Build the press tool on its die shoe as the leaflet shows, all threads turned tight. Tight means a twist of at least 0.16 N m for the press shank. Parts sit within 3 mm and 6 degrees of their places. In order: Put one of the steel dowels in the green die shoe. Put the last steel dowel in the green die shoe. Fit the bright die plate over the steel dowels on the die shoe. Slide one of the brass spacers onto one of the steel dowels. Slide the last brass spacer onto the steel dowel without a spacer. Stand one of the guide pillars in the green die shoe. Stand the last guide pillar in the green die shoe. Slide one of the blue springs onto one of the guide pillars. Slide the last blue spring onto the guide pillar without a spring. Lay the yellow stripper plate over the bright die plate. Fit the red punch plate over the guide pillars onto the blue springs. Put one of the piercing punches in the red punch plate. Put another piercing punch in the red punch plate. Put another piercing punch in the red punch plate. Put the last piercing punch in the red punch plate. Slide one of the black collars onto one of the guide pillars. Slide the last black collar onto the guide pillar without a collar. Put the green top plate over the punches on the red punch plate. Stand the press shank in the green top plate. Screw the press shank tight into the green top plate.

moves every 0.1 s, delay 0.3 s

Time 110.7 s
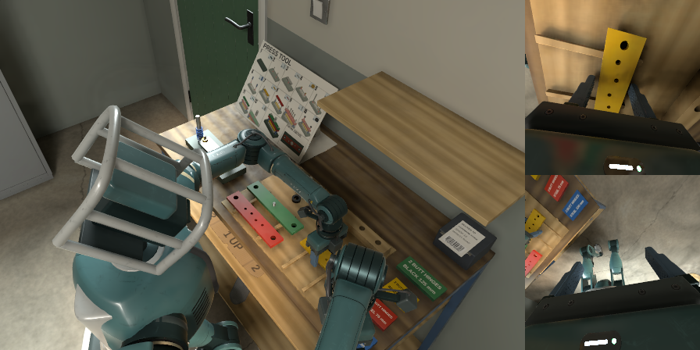C545 R534683330500600500514500401110e501641264 L544759422501600500581500559057e492699476

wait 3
L499497500
L499494501e500495501
L499489502e500491502
L498483503
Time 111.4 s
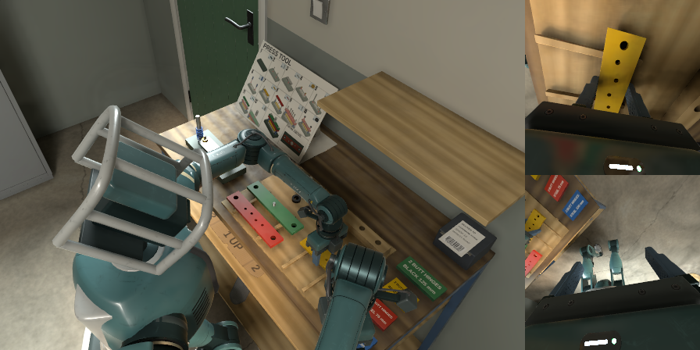C545 R534683331500600500514500401110e501641264 L544759422501600500581500559048e492699476

L494478509
L488475516
L481474525
L476473531
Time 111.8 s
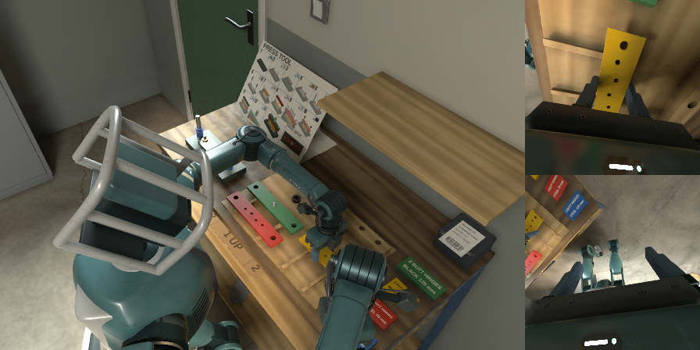C545 R534683330500600500514500401110e501641264 L543754423501600500581500559048e491696477

L472472537
L470472539
L469473540
L469473540
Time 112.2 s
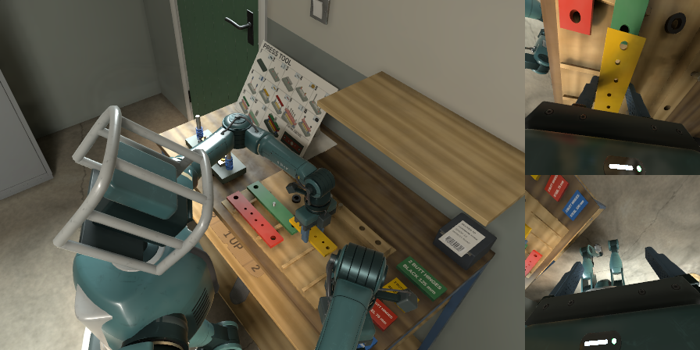C545 R534683331500600500514500401110e501641264 L535744434501600500581499559048e482692485

L469475540
L469478540
L469482540
L469486540
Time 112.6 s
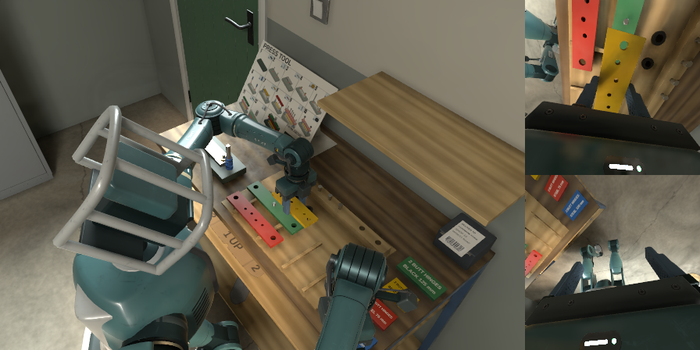C545 R534683331500600500514500401110e501641264 L522733451501600500581499559048e463687494

L469490540
L469495540
L469497540
L469498539
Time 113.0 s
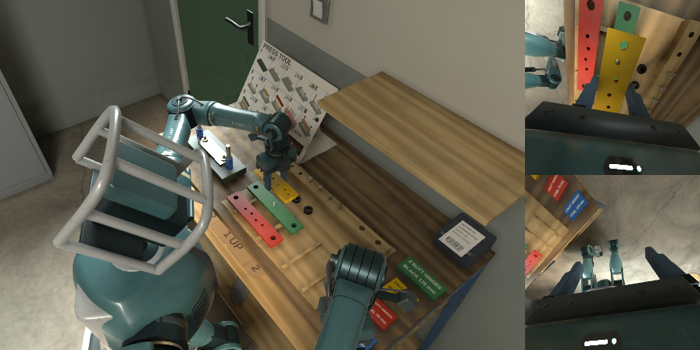C545 R534683331500600500514500401110e501641264 L509727468501600500581499559048e443685498

L469498540
L469499540e465501492
L469498540e468501490
L469498539e471501490
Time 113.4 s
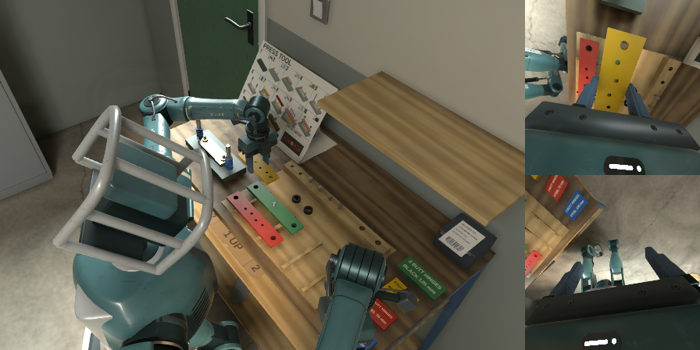C545 R534683331500600500514500401110e501641264 L495726485501600500581499559048e424684497

L469498540e475501490
L469499540e480501491
L469498539e481501491
L469498539
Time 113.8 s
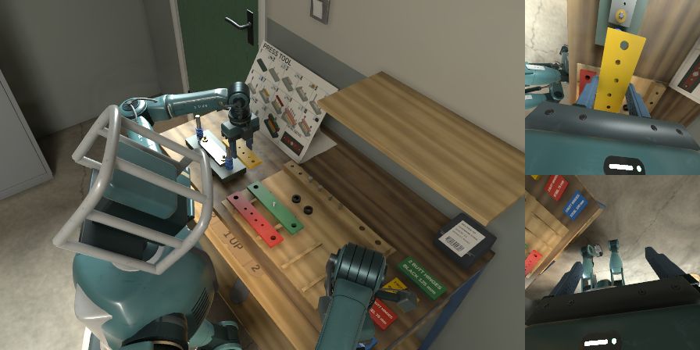C545 R534683331500600500514500401110e501640264 L482726502501600500581499559048e410684493

L470498539
L472498537
L475500533
L479503527
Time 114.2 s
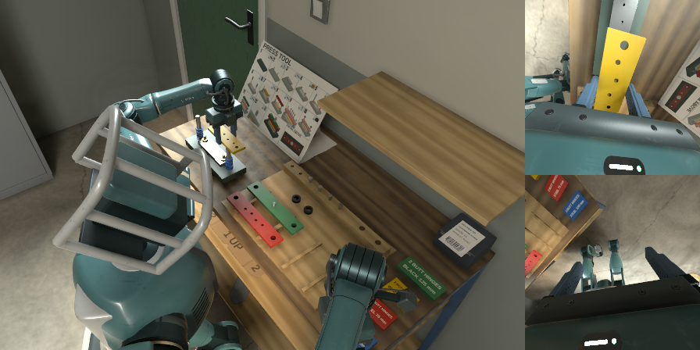C545 R534683331500600500514500401110e501641264 L469726519501600500581499559048e401684489

L485508518e499503500
L491512510
L497516504
L499519501
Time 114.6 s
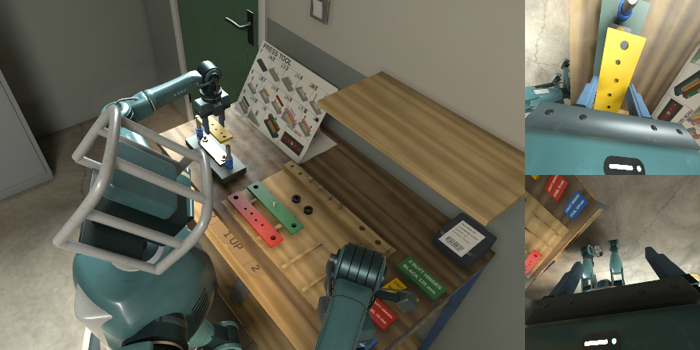C545 R534683331500600500514500401110e501641264 L459728532501600500581499559048e399683487

L500520500
L500520499
L500518499
L500516499
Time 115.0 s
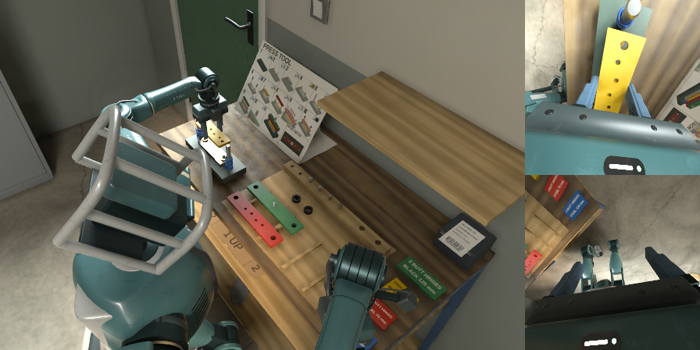C545 R534683331500600500514500401110e501641264 L457736534501600501581499559048e398685487

L500511499
L500506500e500503501
L500502500e500504500
hold
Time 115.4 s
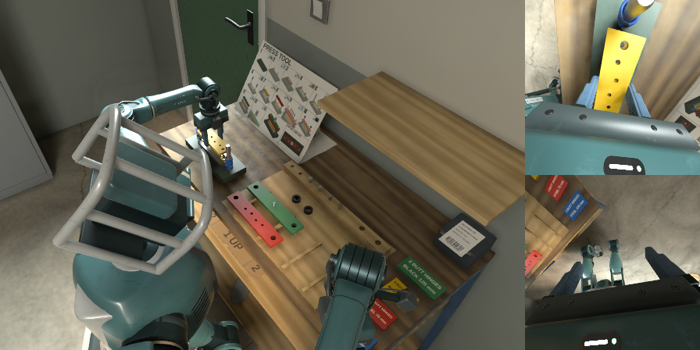C545 R534683331500600500514500401110e501641264 L457744534501600501581499559048e398685487

hold
hold
hold
L500499499
L500500499
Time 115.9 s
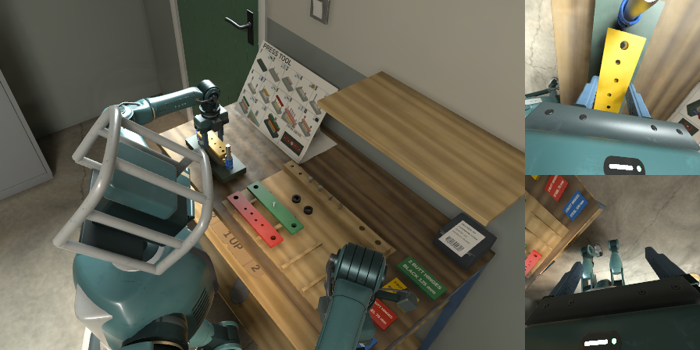C545 R534683331500600500514500401110e501641264 L457746534501600501581499559048e398686487

L500502499
L500504499
L500505499
L500505500
L500505500
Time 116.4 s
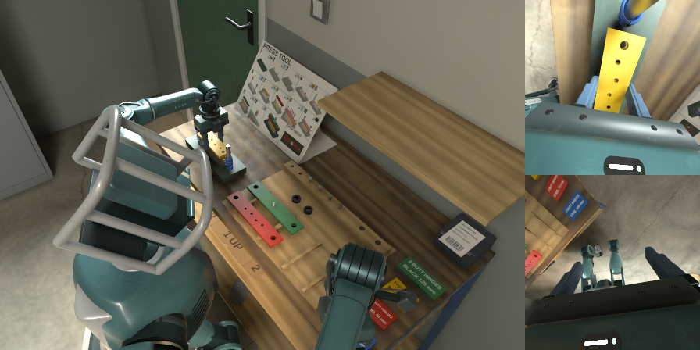C545 R534683331500600500514500401110e501641264 L457747534501600501581499559048e398686487

L500506500
L500504499
L500501500
L500499500
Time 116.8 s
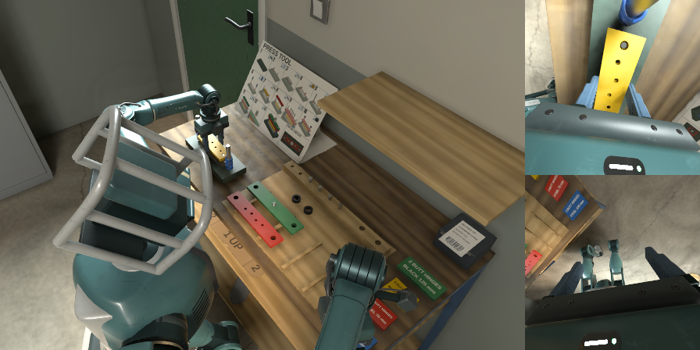C545 R534683331500600500514500401110e501641264 L457750534501600501581499559048e398686487

hold
hold
L500500499500500500511
hold
hold
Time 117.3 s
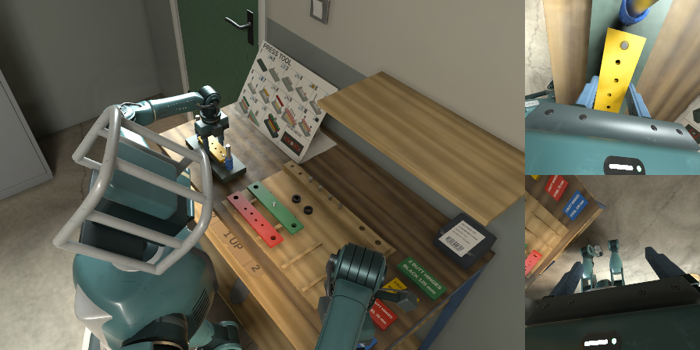C545 R534683331500600500514500401110e501641264 L458751534501600501581499559048e399686487

hold
hold
hold
L499496500
L500488500
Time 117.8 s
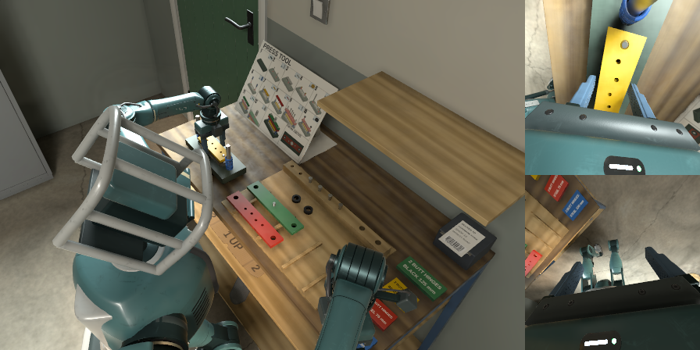C545 R534683331500600500514500401110e501641264 L458751534501600501581499559059e399686487

L500477497
L501466491e495499497
L501459483e491501496
L501458473
L502465463500500500503
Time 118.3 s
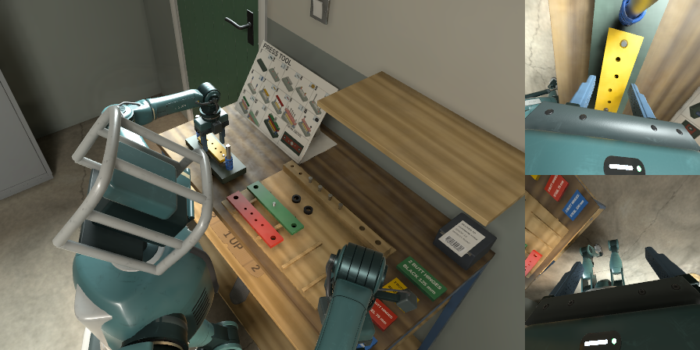C545 R534683331500600500514500401110e501641264 L457746533501600501581499559059e398685487

L504476456
L507486453e491501493
L509494453e493504495
L511499454499500500500
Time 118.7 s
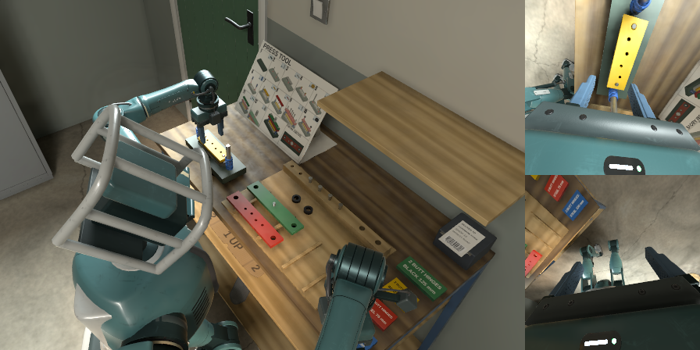C545 R534683330500600500514500401110e501640264 L458730522501600501581498559062e393684484

L514501454
L516501456
L518500458e512501509
L520500461e517502512
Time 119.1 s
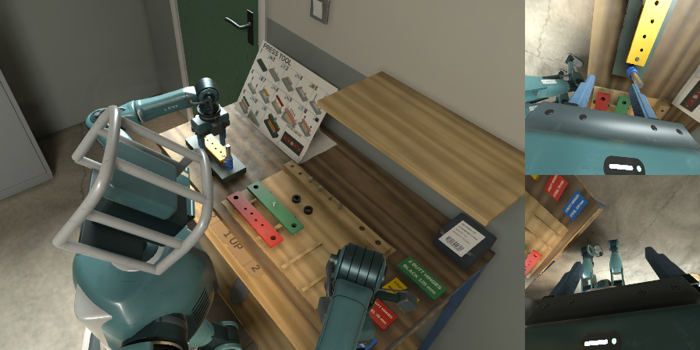C545 R534683330500600500514500401110e501640264 L461726503501600501581498559062e390685481

L522500462e523500515
L525501463e529500518
L527504465499500500500
L529511467
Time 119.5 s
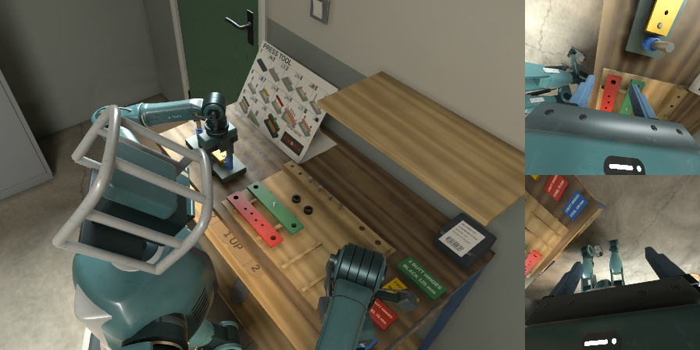C545 R534683331500600500514500401110e501640264 L469726485501600501581499559062e394685484

L530521468
L530529471
L527535476
L522537483
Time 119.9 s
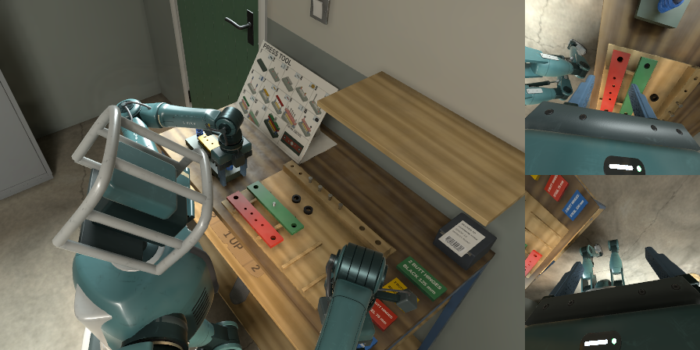C545 R534683330500600500514500401110e501640264 L480728470501600500581499559062e409684492

L515536489
L509530494
L504522498
L501513499
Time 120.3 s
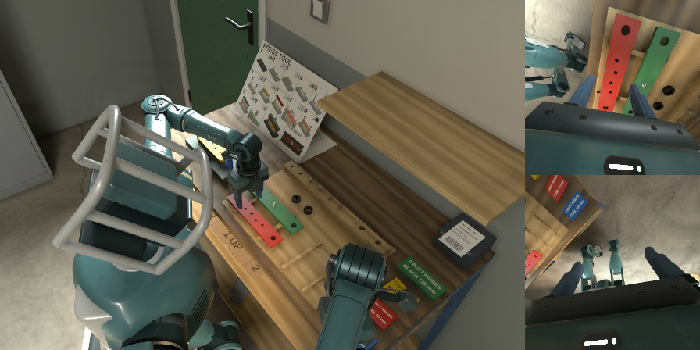C545 R534683330500600500514500401110e501640264 L491742460500600500581500559062e426685497

hold
L500501500
hold
hold
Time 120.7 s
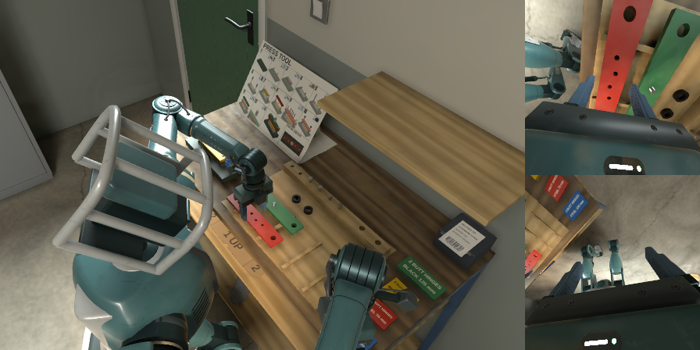C545 R534683331500600500514500401110e501640264 L494752458501600500581500559062e431686498

L500502501
L499505501
L499510501
L500514500
L501514500
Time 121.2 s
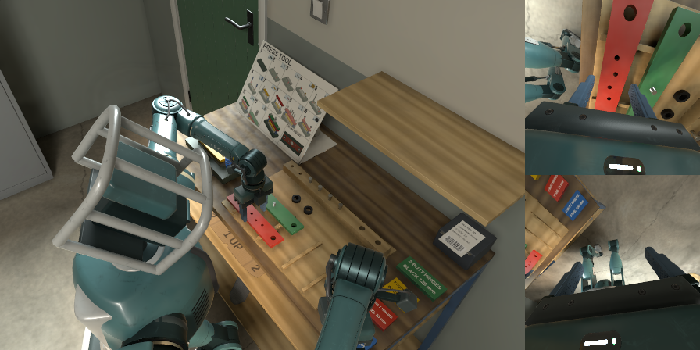C545 R534683330500600500514500401110e501640264 L494752458501600500581499559062e430686498

L500511500
hold
hold
L500500500
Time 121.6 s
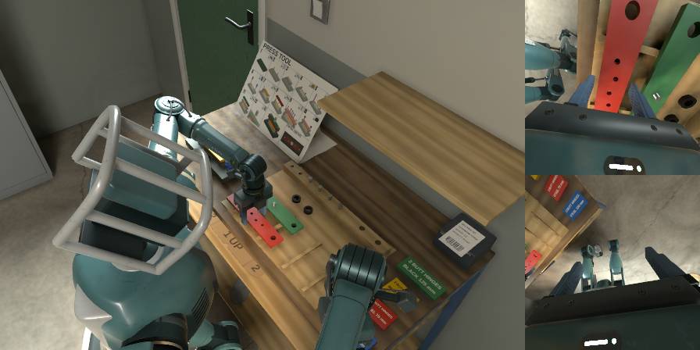C545 R534683330500600500514500401110e501640264 L494758458501600500581500559062e431686498

L500500500500501500474
hold
L500500500500500500500
hold
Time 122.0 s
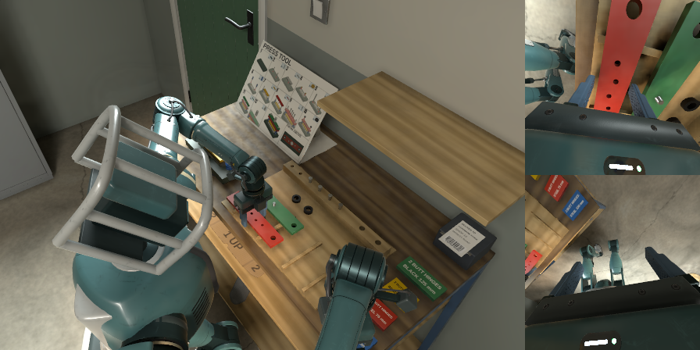C545 R534683330500600500514500401110e501640264 L494759458501600500581499559062e432687498

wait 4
L500498500
L500495501
L498489502
L496483503
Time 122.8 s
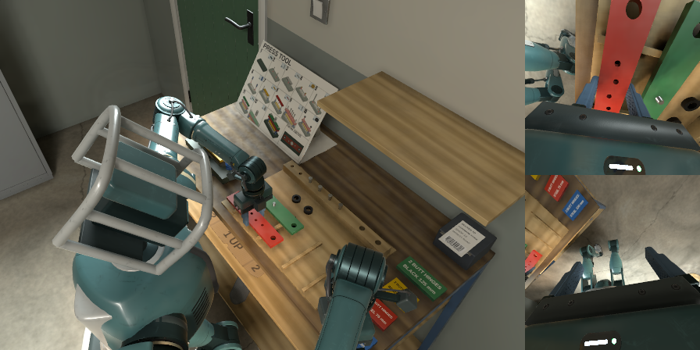C545 R534683330500600500514500401110e501640264 L494759458501600500581499559048e432687498

L490478507
L484473512
L477470519
L473470523e453494487
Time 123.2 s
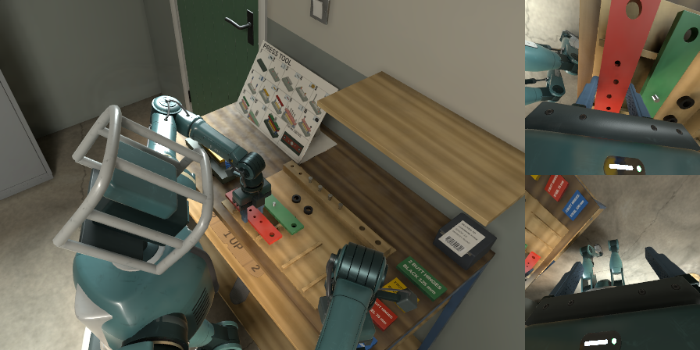C545 R534683331500600500514500401110e501641264 L492755460501600500581500559048e430686498

L471471527e452497483
L472471529
L474470532
L475471533
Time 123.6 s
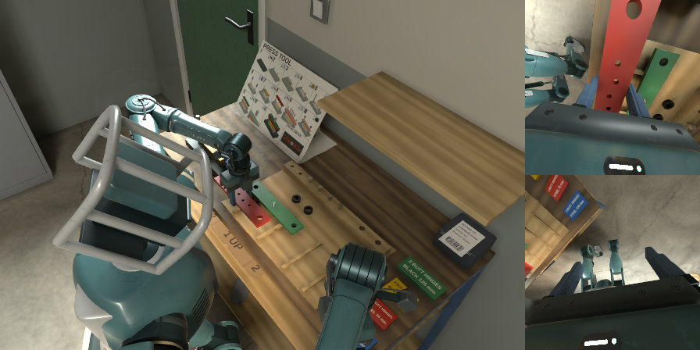C545 R534683331500600500514500401110e501641264 L482744468501600500581499558048e414682494

L477473534
L479474536e481502487
L482477538e487503491
L484481538e492501494
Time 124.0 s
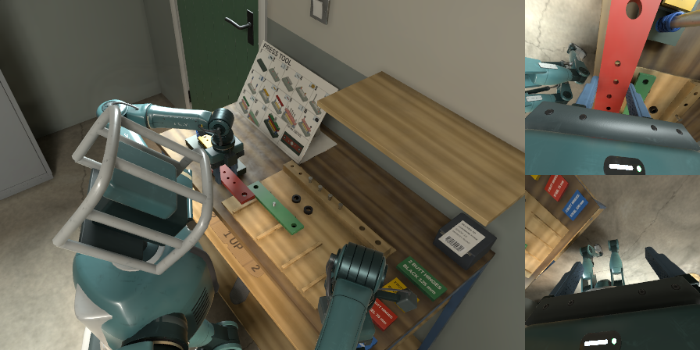C545 R534683331500600500514500401110e501640264 L471733481501600500581499558048e397681486

L485486540e494500496
L486489541e499498499
L489494543e502499502
L491498544e506500505
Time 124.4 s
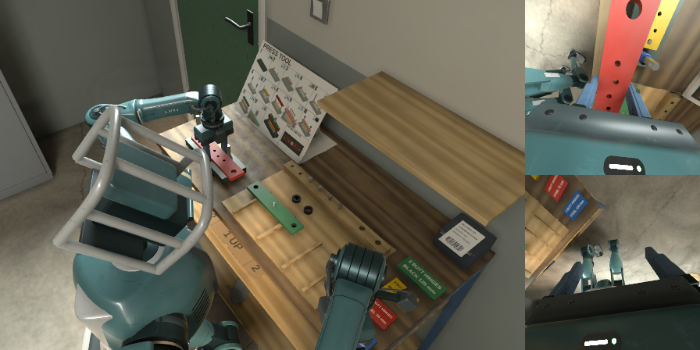C545 R534683331500600500514500401110e501641264 L463725497501600500581499558048e390682481

L494501544e509500507
L495502544e512500509
L497503540
L499503534
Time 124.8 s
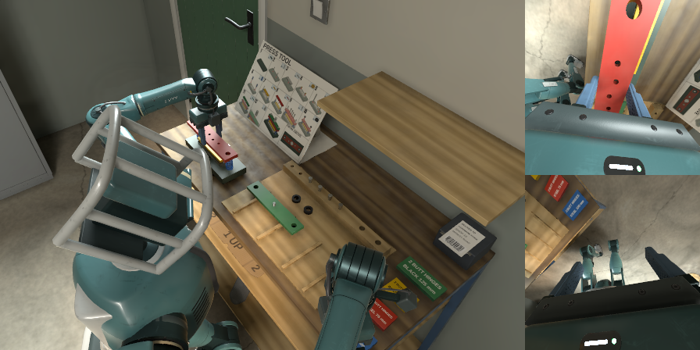C545 R534683331500600500514500401110e501640264 L458724515501600500581499558048e391681482

L501504524
L501503515
L501501507
L501499502
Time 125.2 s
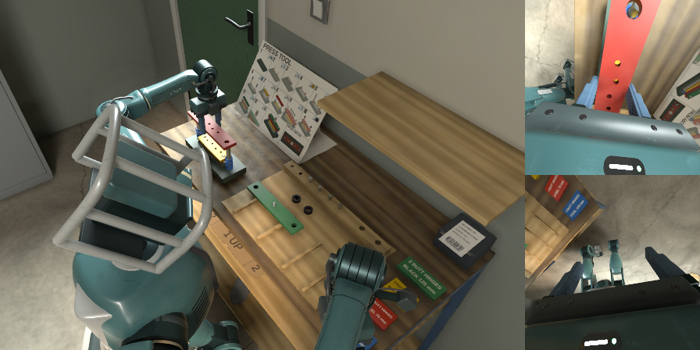C545 R534683331500600500514500401110e501640264 L457726531501600500581499558048e396681486

hold
hold
L500497499
hold
